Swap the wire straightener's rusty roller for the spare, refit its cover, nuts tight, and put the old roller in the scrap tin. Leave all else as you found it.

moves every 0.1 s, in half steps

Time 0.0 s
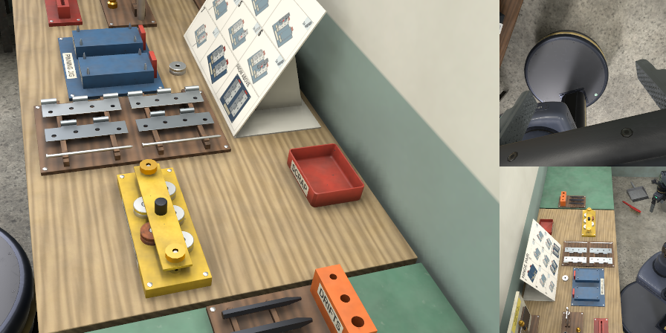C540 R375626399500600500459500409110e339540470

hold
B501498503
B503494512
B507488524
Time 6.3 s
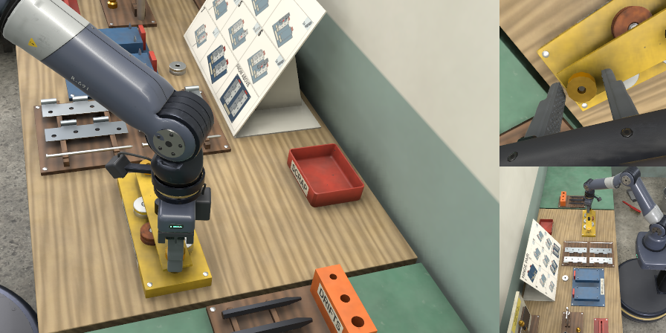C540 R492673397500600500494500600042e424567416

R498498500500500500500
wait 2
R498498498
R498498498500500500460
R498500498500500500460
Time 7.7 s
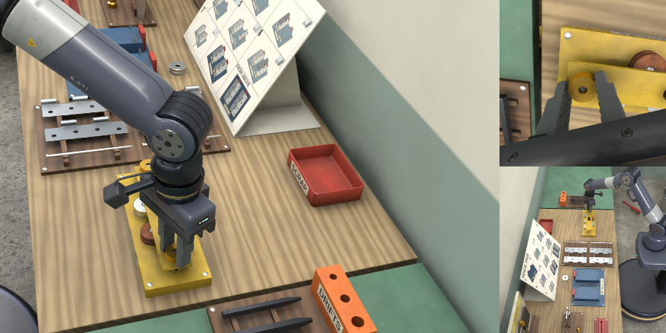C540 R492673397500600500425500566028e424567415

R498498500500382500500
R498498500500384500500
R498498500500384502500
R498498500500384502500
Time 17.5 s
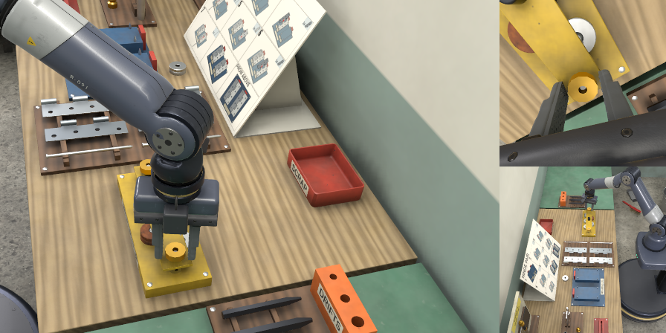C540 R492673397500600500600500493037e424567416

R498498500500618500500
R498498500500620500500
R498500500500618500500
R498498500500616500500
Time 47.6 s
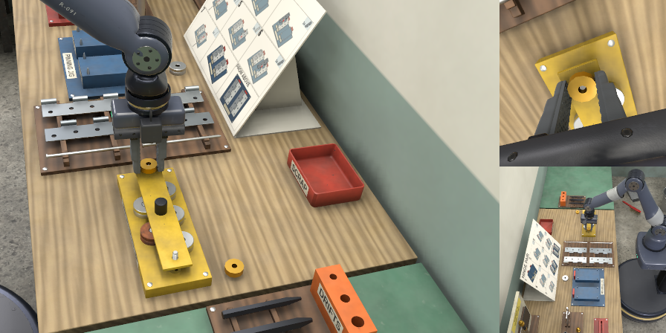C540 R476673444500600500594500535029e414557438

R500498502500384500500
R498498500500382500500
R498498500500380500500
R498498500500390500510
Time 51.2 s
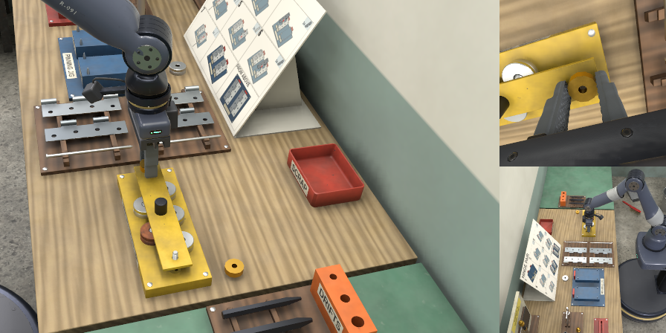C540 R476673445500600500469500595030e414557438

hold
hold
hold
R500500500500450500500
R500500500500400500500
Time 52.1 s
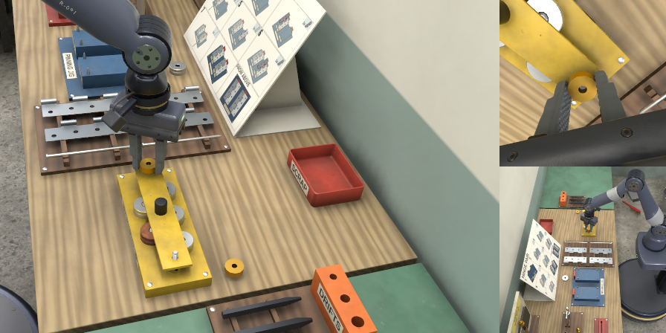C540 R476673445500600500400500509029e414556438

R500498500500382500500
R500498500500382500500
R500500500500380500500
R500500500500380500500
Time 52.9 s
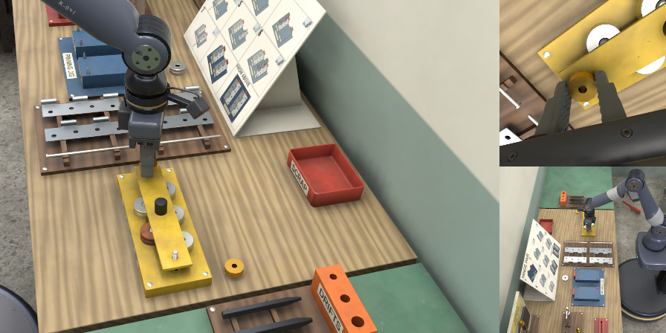C540 R476672445500600500514500401029e414556438

R500500500500382500500
R500500500500384500500
R500498500498382500500
R500498500498382500500
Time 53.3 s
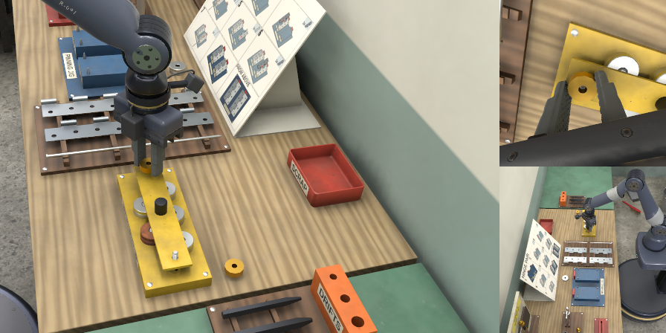C540 R476672444500600500586500449029e414556438

R500498500500382500500
R500498500500382500500
R500498500500384500500
R500498500500382500500
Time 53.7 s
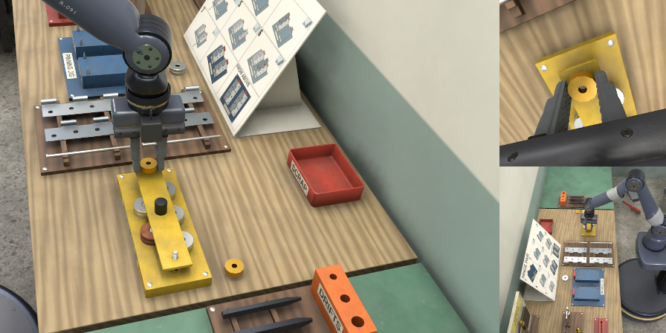C540 R476672444500600500593500536029e414556438

R500498500500382500500
R500498500500382500500
R500498500500384500500
R500498500500392500510
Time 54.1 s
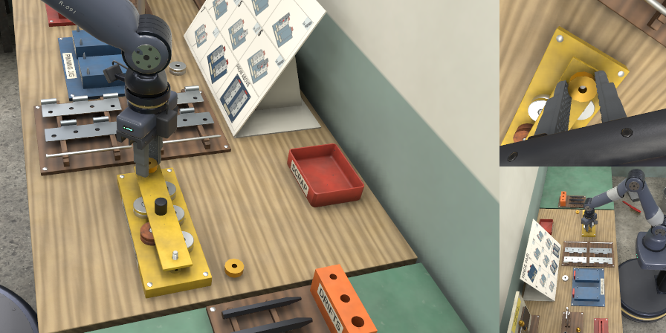C540 R476672445500600500531500595029e414556438

R500498500500432500508
R500500500500476500500
R498500500
R498500500500510500500
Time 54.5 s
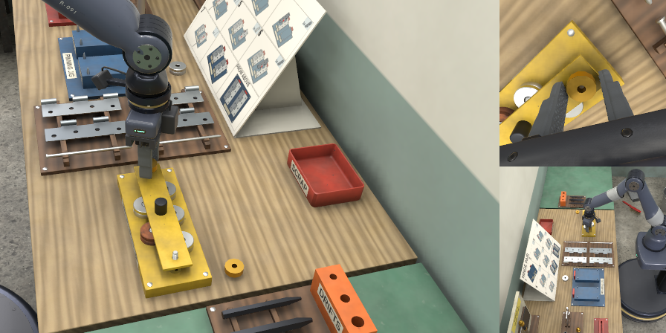C540 R476672445500600500512500599037e414556438

R498498498500552500500
R498498498500594500500
R498500498500612500500
R498500500500618500500
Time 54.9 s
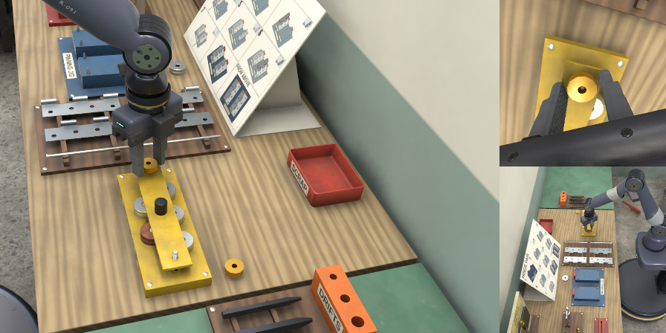C540 R476672445500600500573500568037e414556438

R500500500500620500500
R500498498500618500500
R498498498500618500500
R498498500500616500500
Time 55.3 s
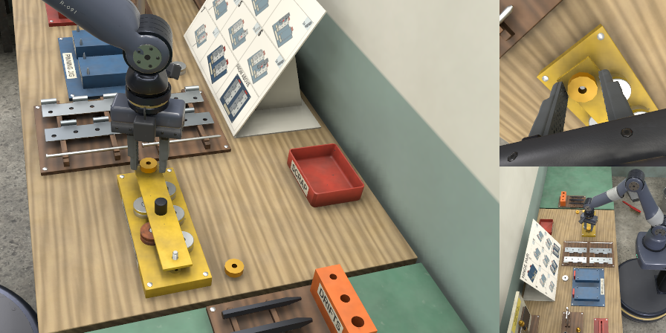C540 R476672445500600500599500484037e414556438

R498500500500618500500
R500500498500618500500
R500500498500618498500
R498498500500618498500
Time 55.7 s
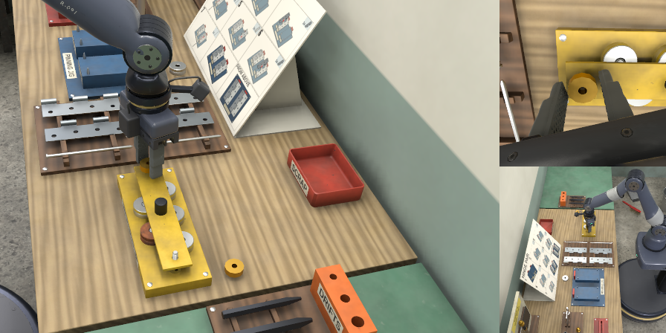C540 R476673445500600500549500413037e414557438

R498498500500618500500
R500498498500616500500
R500500498500616500500
R498500500500618500500
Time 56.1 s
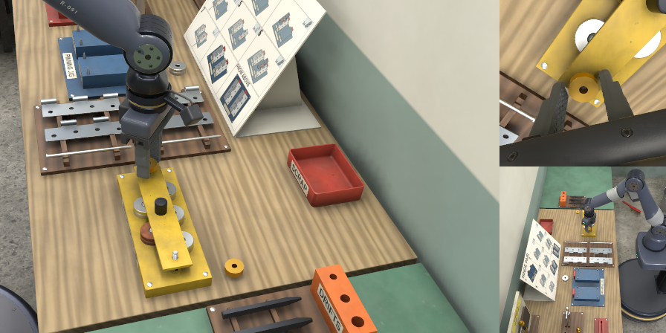C540 R476672445500600500462500407037e414557438

R498498500500618498500
R498498500500616498500
R500498498502618500500
R500500498502618500500
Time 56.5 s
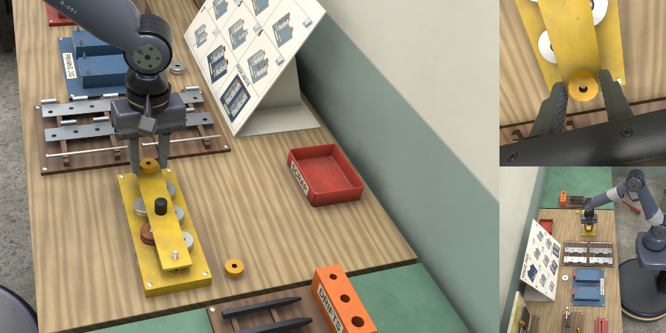C540 R476672445500600500404500472037e414556438

R498500498500618500500
R498500500500618500500
R500498500500618498500
R500498500500618498500
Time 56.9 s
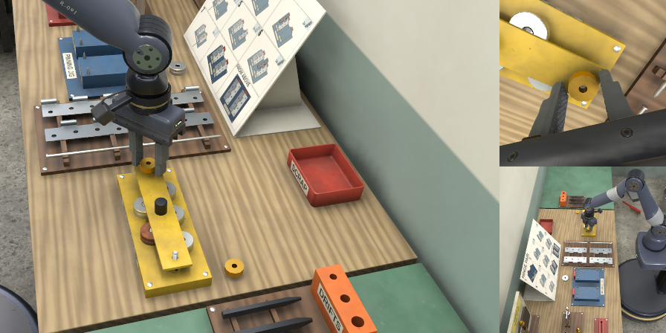C540 R476672445500600500418500557037e414556438

R498498500500618500500
R498498498500610500463
R498500498500568500500
R498500500500524500500
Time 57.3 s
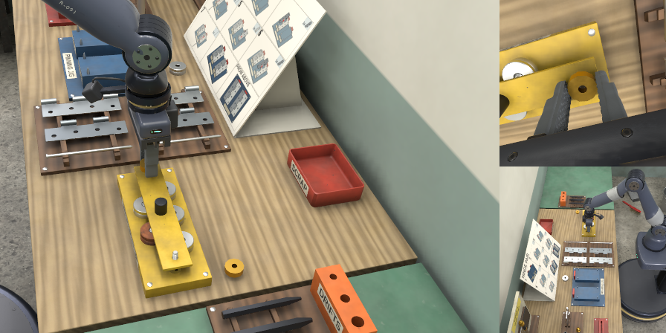C540 R476672445500600500468500595029e414556438

R498500500
hold
hold
R498500500500450500500
R498500500500400500500
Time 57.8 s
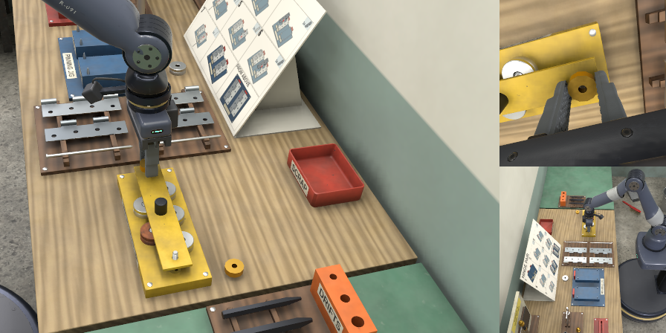C540 R476672445500600500456500590029e414556438

R498500500500382500500
R498500500500382500500
R500500500500382500500
R500500500500382500500
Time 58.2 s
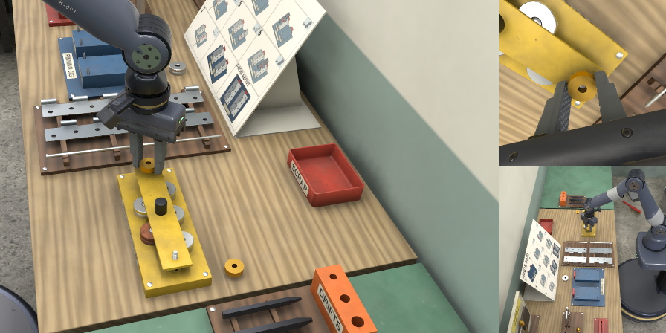C540 R476672445500600500402500521029e414556438

R500500500500382500500
R500500500500382500500
R500500500500382500500
R500500500500382500500
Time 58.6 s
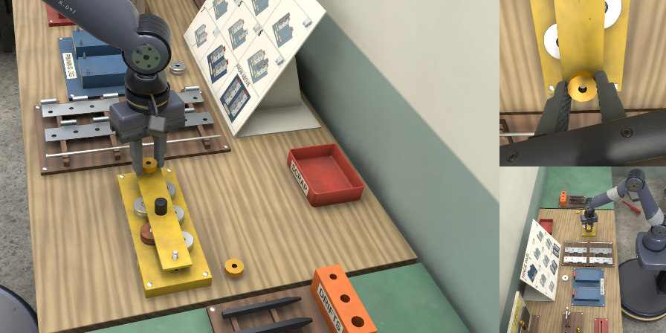C540 R476672445500600500423500436029e414556438

R500500500500384500500
R500500500500384500500
R500500500500380500500
R500500500500382500500
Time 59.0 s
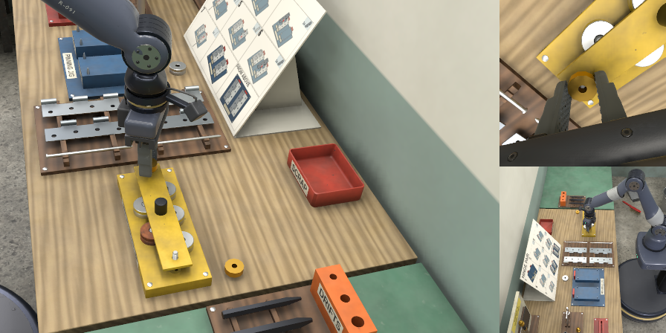C540 R476672445500600500501500400029e414556438

R500500500500380500500
R500500500500382500500
R500500500500382500500
R500500502500382500500
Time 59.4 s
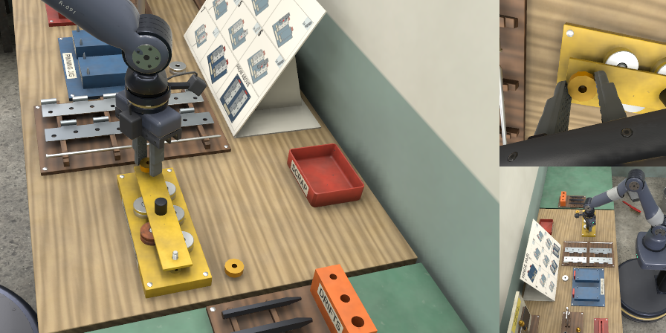C540 R476672444500600500580500439029e414556438

R500500502500382500500
R500500502500382500500
R500500502500382500500
R500500502500382500500
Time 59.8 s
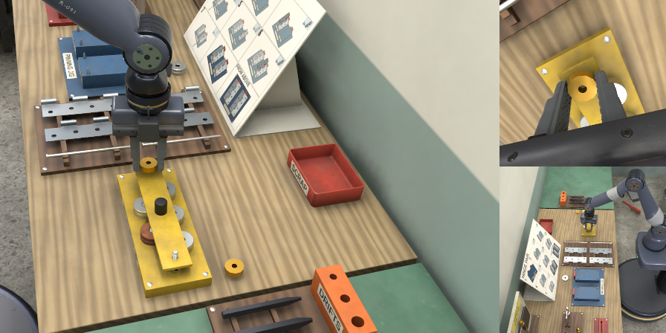C540 R476672444500600500597500524029e414556438

R500500502500382500500
R498500502500382500500
R498500500500382500500
R498500500500392500510
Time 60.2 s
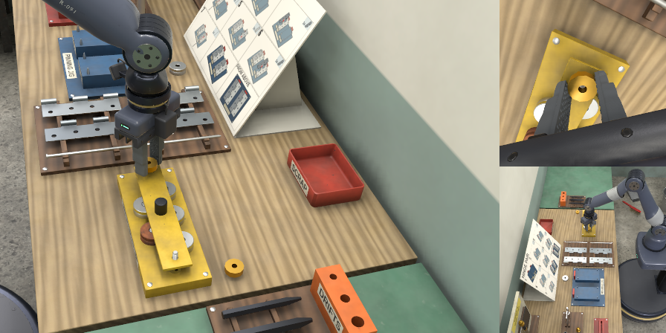C540 R476672444500600500542500591029e414556438

R498500500500430500508
R500498500500476500500
R500498500
R500500500500508500500
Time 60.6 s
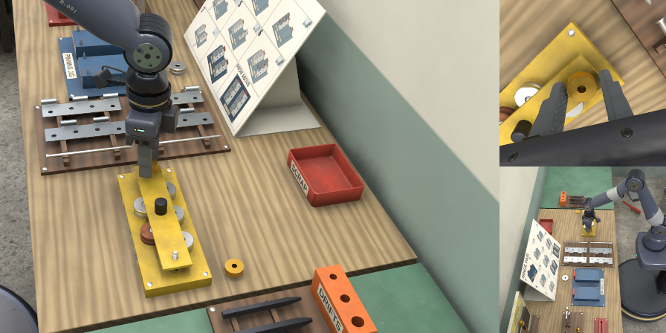C540 R476672445500600500511500599037e414556438

R498500498500546500500
R498498498500588500500
R498498498500604500500
R500498500500606498500
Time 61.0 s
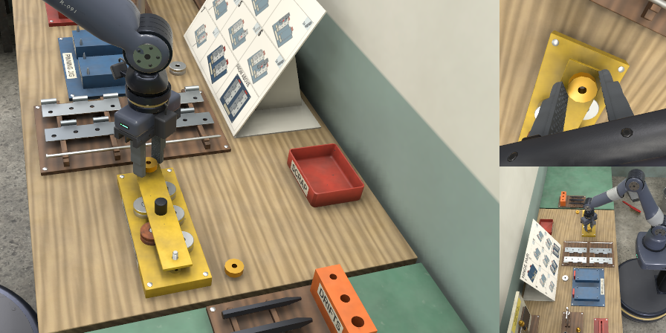C540 R476672445500600500561500579037e414556438

R500500500500610498500
R498500500500610500500
R498498498500606500500
R500498498500608500500
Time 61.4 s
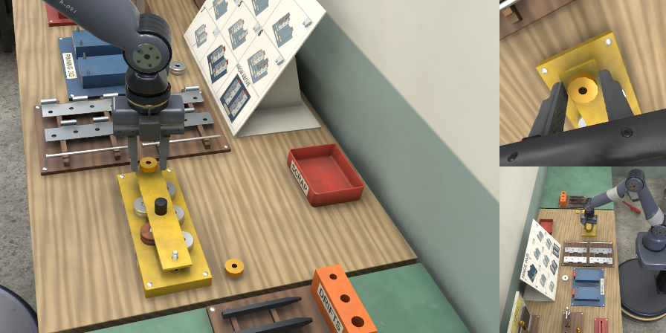C540 R476672445500600500600500508037e414556438

R500500498500608500500
R500500500500606500500
R498498500500606500500
R498498500500606500500
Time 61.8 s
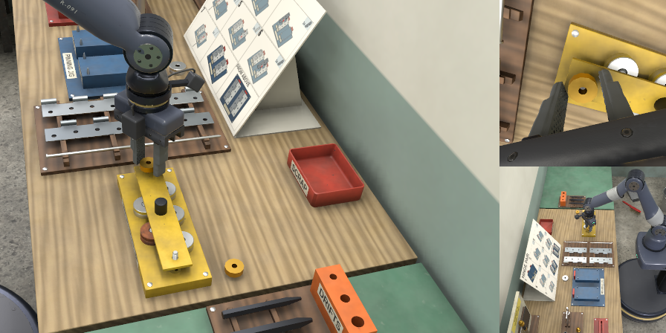C540 R476672445500600500574500432037e414556438

R498500498500608498500
R498500498500610498500
R498498500500608500500
R500498500500600500463
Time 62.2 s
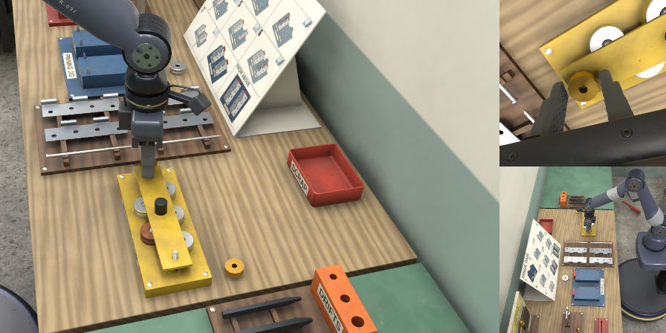C540 R476672445500600500500500400037e414556438

R500500500500562500500
R500500498502520500500
hold
R498498498
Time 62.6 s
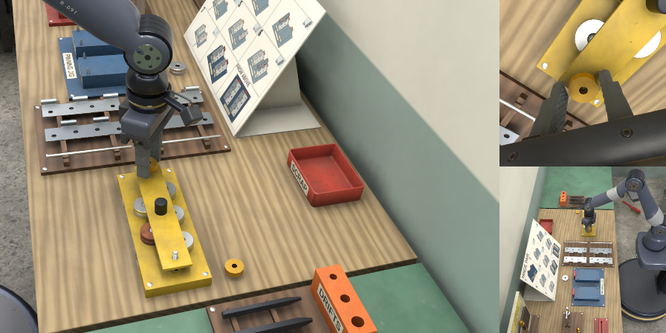C540 R476672445500600500473500404033e414556438

R498498500
hold
hold
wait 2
R498498500500454500500
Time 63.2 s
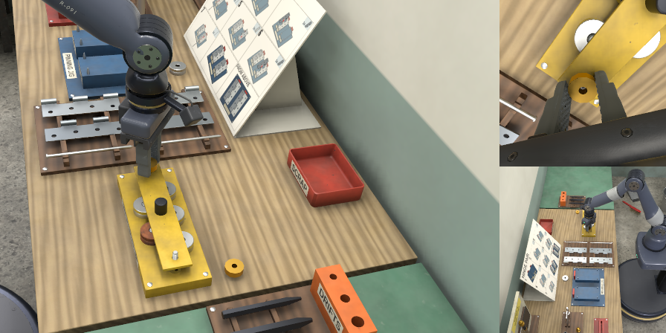C540 R476672444500600500478500403029e414556438

R498498500500408500500
R498496500500394500500
R498496500500392500500
R498496500500394500500
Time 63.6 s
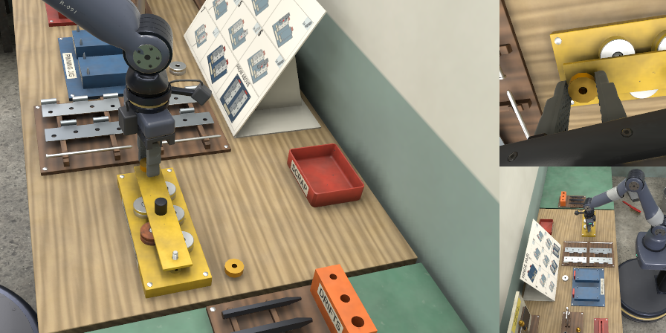C540 R476672445500600500555500416029e414556438

R498496500500392500500
R498496500500392500500
R498496500500392500500
R500496500500392500500
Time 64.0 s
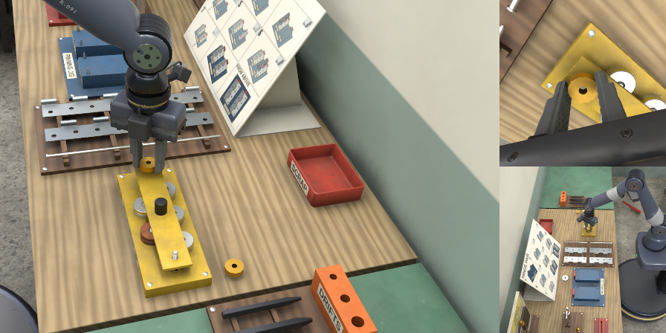C540 R476672445500600500599500484029e414556438

R500494500500392500500
R500494498500392500500
R500494500500392500500
R500494500500392500500
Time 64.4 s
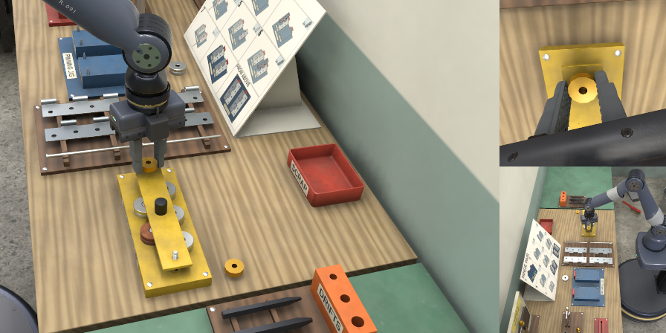C540 R476672445500600500579500561029e414556438

R500494500500392500500
R500494500500392500500
R500496500500398500500
R500498500500436500500
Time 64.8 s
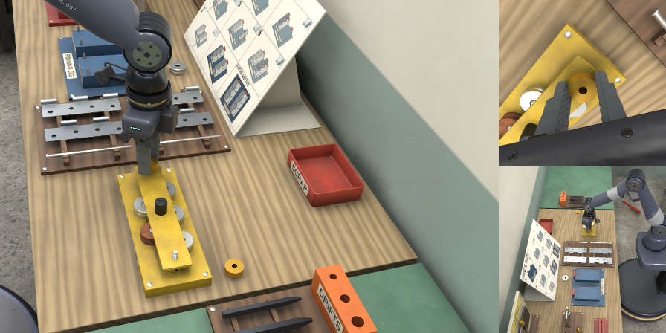C540 R476671445500600500516500599029e413556438

hold
hold
hold
R500484500
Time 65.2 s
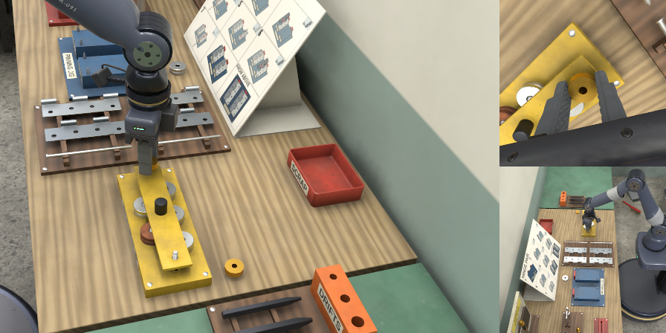C540 R476671445500600500512500599029e413556438

R502472500500506500500
R506470501500542500500
R511476504500580500500
R524480512500596500500
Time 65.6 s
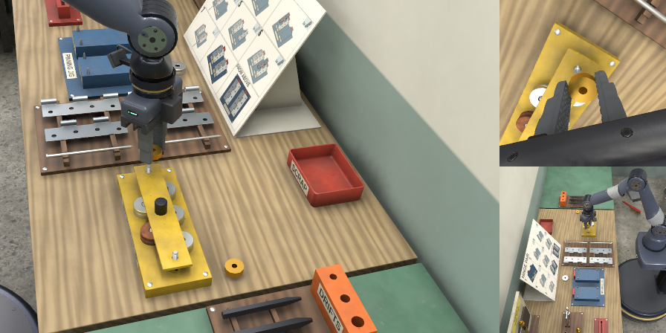C540 R478665446500600500549500587029e412555438

R540486519500598500500
R551494523500600498500
R556500527500598498500
R558510526500598500500
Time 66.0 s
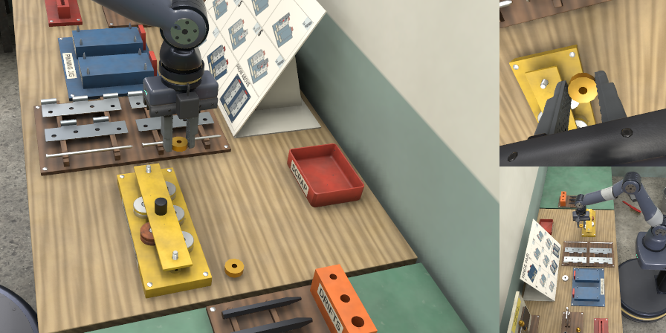C540 R490664451500600500596500530029e418560441

R553522523500598500500
R535540516500598498500
R518554509500598498500
R507556503500598498500
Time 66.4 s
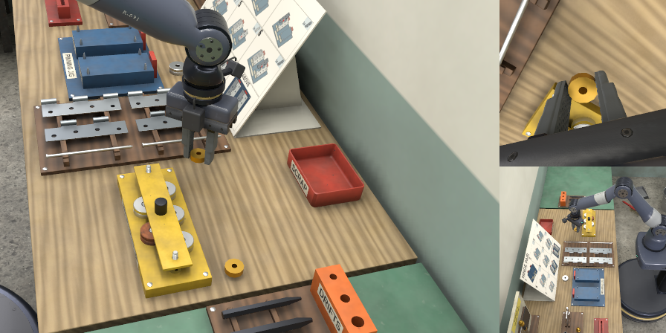C540 R497675455499600500590500457029e427568443

R500550500500598498500
R498538500500598498500
R498528500502592498500
R498522498502566500500
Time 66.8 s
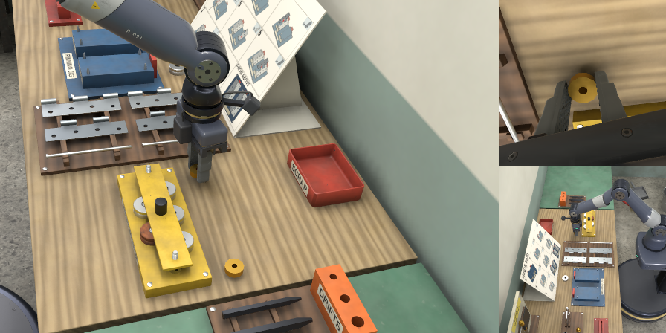C540 R497683455500600500541500409029e430572444

R498516498500534500500
R498506498500514500500
hold
hold
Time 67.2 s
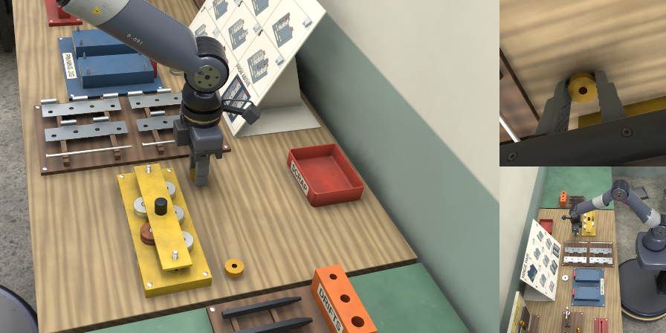C540 R497684455500600500532500405029e431573444

R498500500500500500513
hold
hold
hold
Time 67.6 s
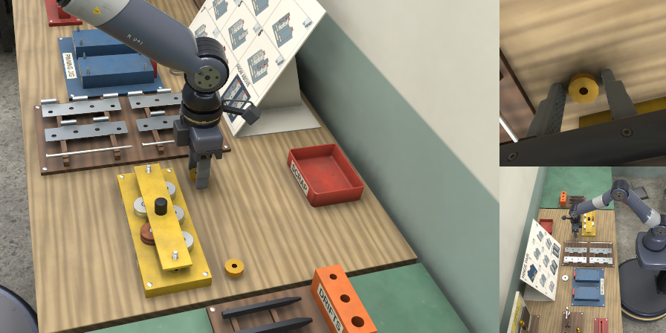C540 R497685455500600500532500405042e431573444

R498486498500498500494
R500462498500494500500
R497434492500490500500
R493410485500486500500
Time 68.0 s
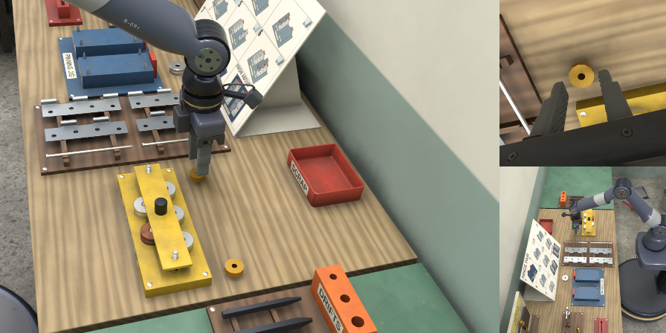C540 R496674454500600500537500407036e428570443

R482418458500484500500
R468450420500482500500
R459482396500482500500
R456494388500482500500
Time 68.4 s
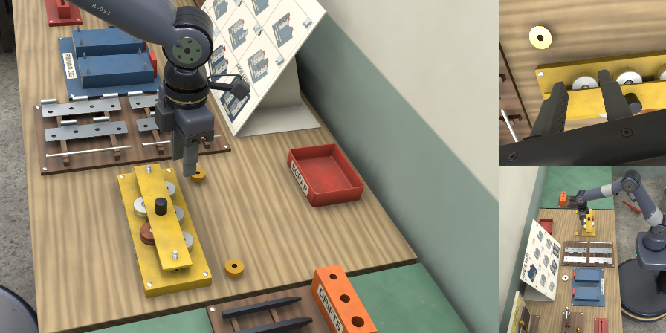C540 R490665436500600500549500413036e420561436

R457504398500482500500
R468518422500484500500
R479532449498488500500
R490540477
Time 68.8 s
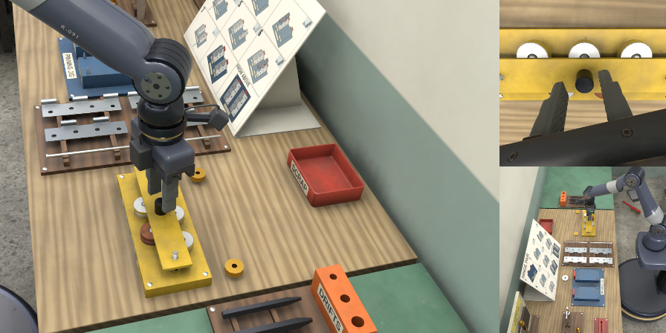C540 R484670421500600500558500419036e417559427

R497532496498498500464
hold
R498502500500500500500
hold
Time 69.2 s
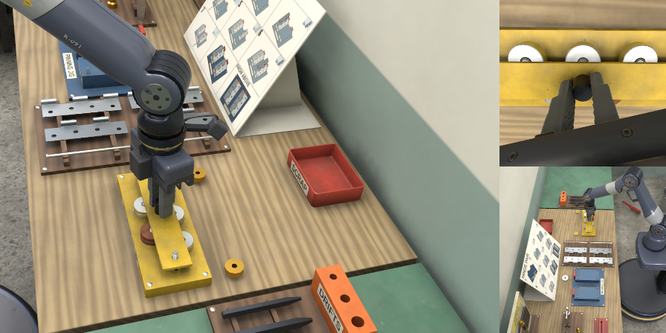C540 R484673421500600500558500419020e419560427

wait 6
R498500498
hold
hold
R498492498
R498482498
R500468500
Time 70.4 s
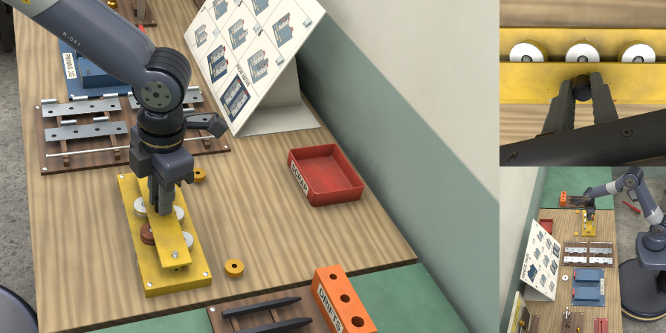C540 R484671421500600500558500419019e418560427

R496462499
R479460494
R455460486
R424472475
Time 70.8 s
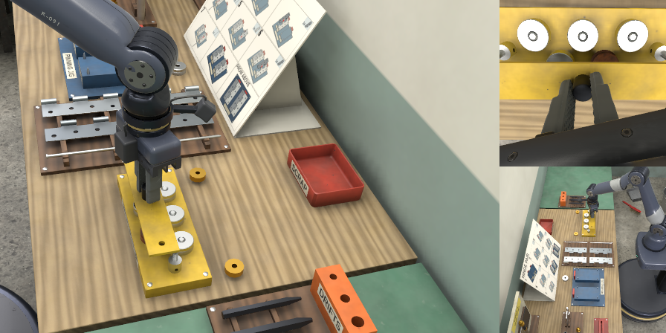C540 R477663419500600500558500419019e412555427

R403494469
R412536473
R440568482
R468580490
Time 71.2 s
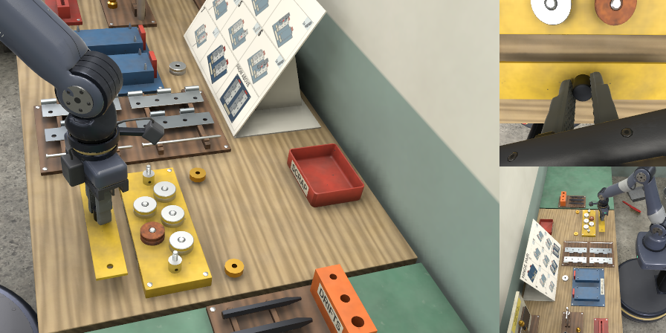C540 R461674413500600500558500419019e405551424

R491566495
R498544500
R498524500
hold
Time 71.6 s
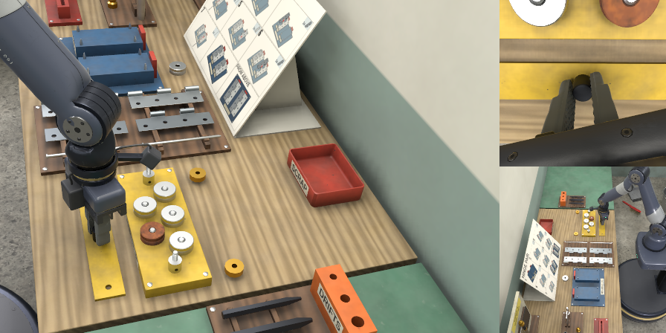C540 R460683413500600500558500419019e412556423

R500500500
hold
hold
R500496500
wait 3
R498500500500500500517
hold
